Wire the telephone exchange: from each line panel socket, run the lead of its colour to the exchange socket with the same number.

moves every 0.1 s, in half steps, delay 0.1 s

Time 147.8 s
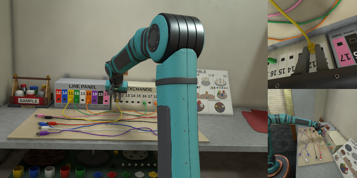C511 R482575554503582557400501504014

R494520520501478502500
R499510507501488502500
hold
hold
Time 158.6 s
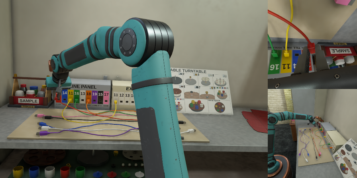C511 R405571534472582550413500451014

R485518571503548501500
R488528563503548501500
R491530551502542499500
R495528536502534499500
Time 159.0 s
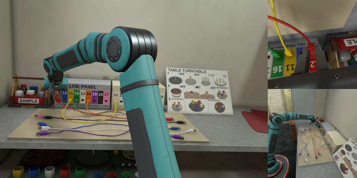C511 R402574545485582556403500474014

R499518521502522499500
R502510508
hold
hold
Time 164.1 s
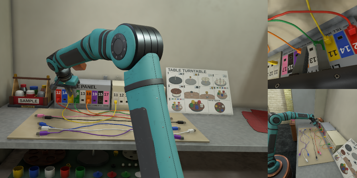C511 R428569543517581556404499530019

R641488475499538498500
R640492477500538500500
R641496479500538500500
R643498478498538501500
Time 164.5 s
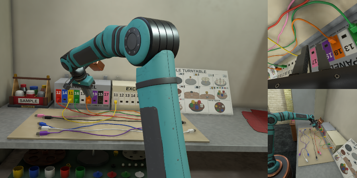C511 R451567538528581551413499550019

R642500481497538499500
R642500481499540498500
R643504483499540498500
R643504483499538498500
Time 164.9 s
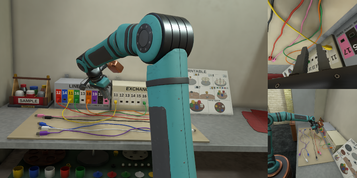C511 R474568535539582542427499568019

R643506483499538498500
R641508483499538498500
R641510483500538500500
R641512483500538500500
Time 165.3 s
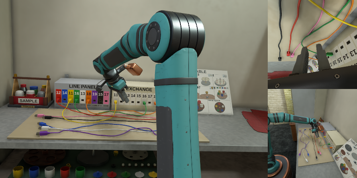C511 R498569532547582533444500583019

R641516483500538500500
R641520483497538499500
R639522484497538499500
R630524484499538498500
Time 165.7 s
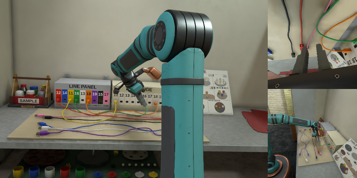C511 R522572529553582521463500593019

R613526486499538498500
R588524489500534500500
R565520491500528500500
R540512492500520500500
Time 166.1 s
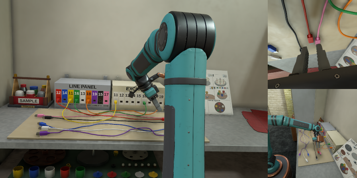C511 R540577526556582509484500599019

R520506495
hold
hold
hold
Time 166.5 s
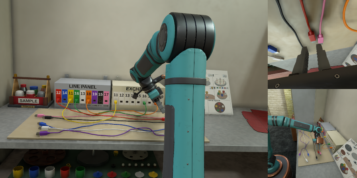C511 R544578526557582505491500600019

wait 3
R499498498
hold
hold
R507506492500500500503
R516516488
R524524484
R524526484
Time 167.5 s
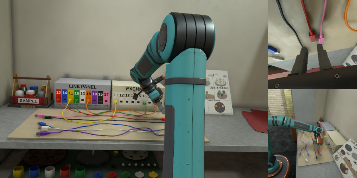C511 R545579525557582505491500600022

R517528490502502499500
R510526493
R503520496
R500510496
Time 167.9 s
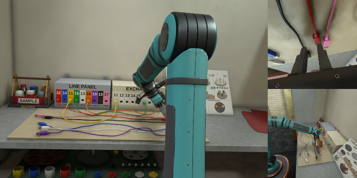C511 R548585523557582505491500600022

R499504489
R501502484
R500502478
R502502477
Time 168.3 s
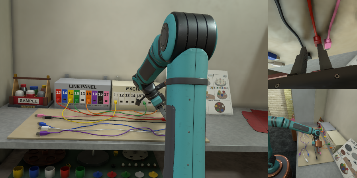C511 R548585523557582506491499600023

R502494481
R499486489
R489476505
R476470520
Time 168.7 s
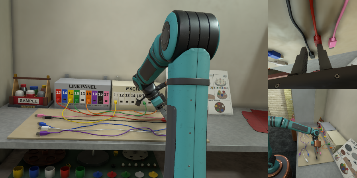C511 R548585520557582506491499600022

R476476520
hold
hold
hold
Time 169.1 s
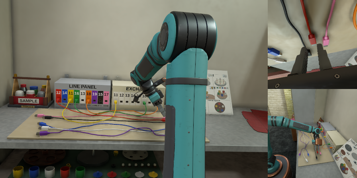C511 R545581523557582505491499600022

hold
R505506502
R508514503
R509522505
R505526502500502500500
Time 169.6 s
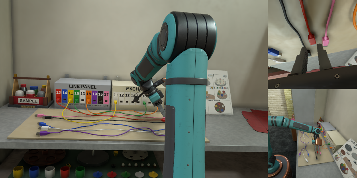C511 R545582523557582505491499600022

R503526501
R502524499500502500500
R502514499
hold
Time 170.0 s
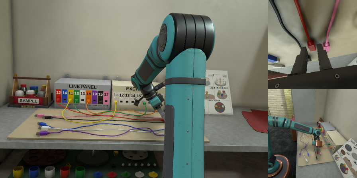C511 R546587524557582505492500600022

hold
hold
R499498498500500500478
hold
hold
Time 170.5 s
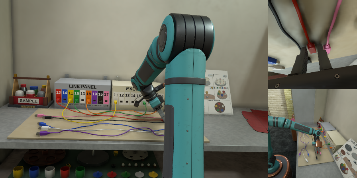C511 R546588524557582504493500600019

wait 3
R497490499500496500500
R496478500500490500500
R485462505500480500500
R468450511500468500500
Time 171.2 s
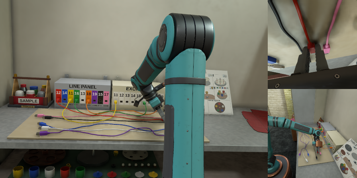C511 R546587524557582505490500600014

R451446519500458500500
R439450525502452499500
R433456528502450499500
R430464529503450501500
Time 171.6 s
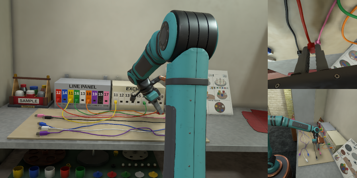C511 R539579527555582517469501595014

R426470531501450502500
R427474533501450502500
R425478534500450500500
R425480534500450500500
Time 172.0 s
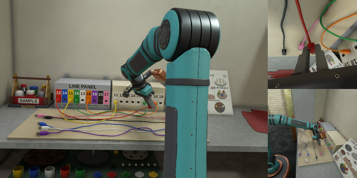C511 R527574533547582533443500582014

R426484535503450501500
R424486536503450501500
R427490537501450502500
R425492538501448502500
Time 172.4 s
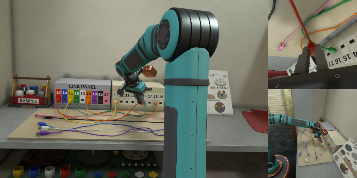C511 R516571538538582544424501565014

R426496540501448502500
R426500540501448502500
R430506543501450502500
R433512545501450502500
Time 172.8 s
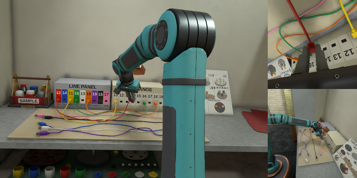C511 R503570545523582553408501539014

R442520546501450502500
R453528545501452502500
R468532540501458502500
R483530530501466502500
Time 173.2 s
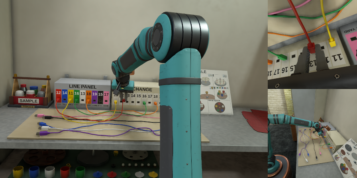C511 R491574554504582557400501507014

R493522519503478501500
R499512507503488501500
hold
hold
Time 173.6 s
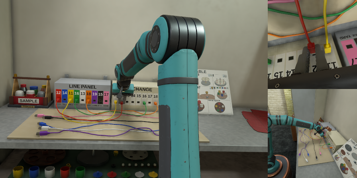C511 R489578558495581558400500491014

hold
hold
R501496502498500501500
R500496504
R498498510
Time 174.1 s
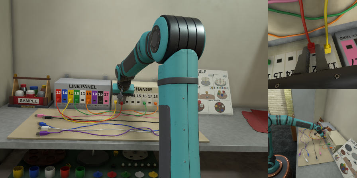C511 R489578559494581558400500490014

R499498512
R497498512
R499498512
R499498512
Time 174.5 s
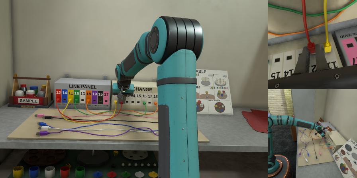C511 R489578561494582557400500490014

R500498513
R499498516
R499498516
R499498516
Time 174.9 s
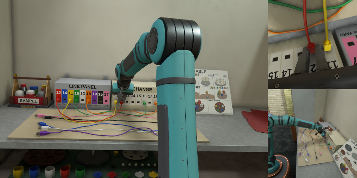C511 R488578563494582557400500490014

R499498516
hold
hold
R499498512
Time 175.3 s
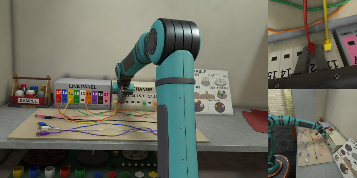C511 R488578563494583556401500490014

R500498504
R501498497
R502498495
hold
hold
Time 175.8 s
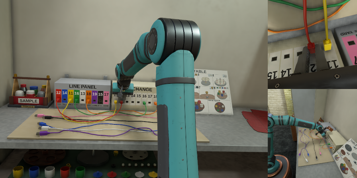C511 R488578563494582557400499490014

hold
R501496497499500498510
R501496497499500498508
hold
R501498497
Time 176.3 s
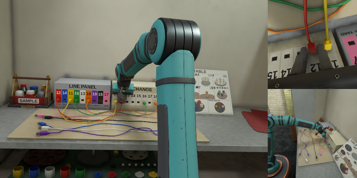C511 R488578563494582557401500490024

R499494494500496500500
R500488487500490500500
R492476475501480502500
R484464461501468502500
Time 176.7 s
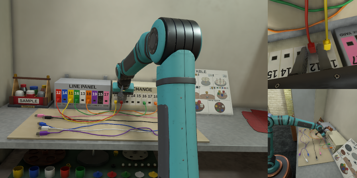C511 R488577562492582557401500487022

R463458447500458500500
R440456436500454500500
R417462429500452500500
R399470429500452500500
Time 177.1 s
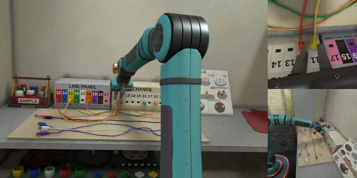C511 R481571553479582554407500464022

R390478428500450500500
R383484432498450501500
R381490433499450503500
R378492436499450503500
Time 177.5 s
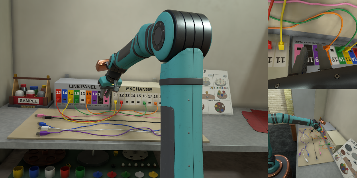C511 R462568542465582546421501439022

R379496438499450503500
R378500441498450501500
R377504442498450501500
R377508442498452501500
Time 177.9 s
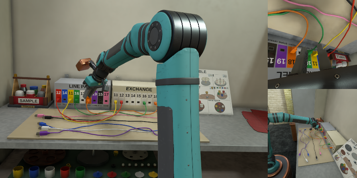C511 R442567532454582534442500419022

R377512442498452501500
R377514442499450503500
R377520443499450503500
R380524444499450503500
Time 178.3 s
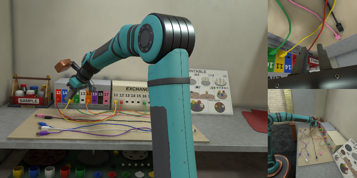C511 R423569524447582521464500407022

R388528447498452501500
R400530453500452500500
R422530462500456500500
R444524471498464501500
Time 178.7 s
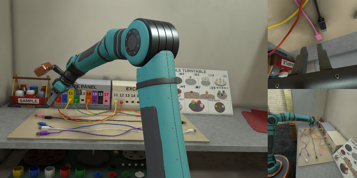C511 R404574515443582505492500400022

R466518481498476501500
hold
R495502494
hold
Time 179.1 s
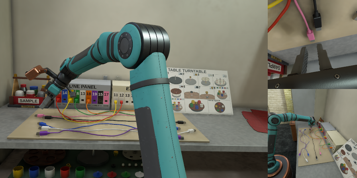C511 R395578512443582495509500400022

R502498499
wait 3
R504496500
hold
hold
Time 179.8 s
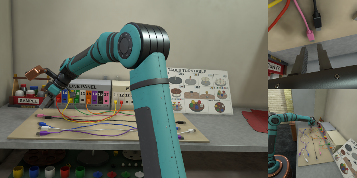C511 R395578512443582495509500400022

hold
hold
R496510497
R492524497
R489538496
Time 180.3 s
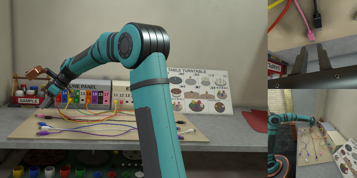C511 R396578512443582495509500400022

R492542497
R496536497
R501528497500498500500
R502518499
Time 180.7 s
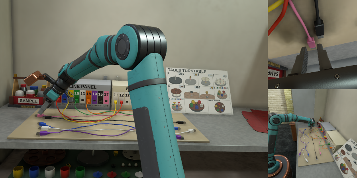C511 R394585512443582495509500400022

hold
R502500499
hold
hold
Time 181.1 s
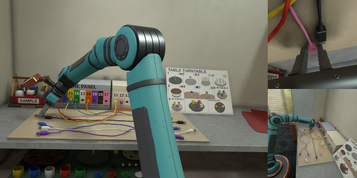C511 R394588512443582494510500400022

hold
R502496499501500502478
hold
hold
hold
